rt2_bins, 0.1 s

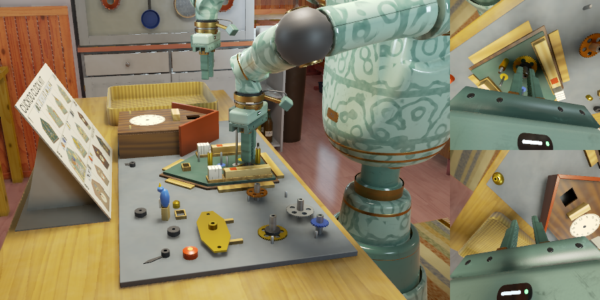R 399 -330 177, 0 0 -100, 50 86 0, 29. L 369 31 58, 0 0 -100, 64 76 0, 11. Base. Camera 641 1027 475, -20 -91 -36, -98 21 -1

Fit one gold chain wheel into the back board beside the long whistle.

0 128 128 128 128 128 128 188 128 128 127 128 128 128 204 128 128 128
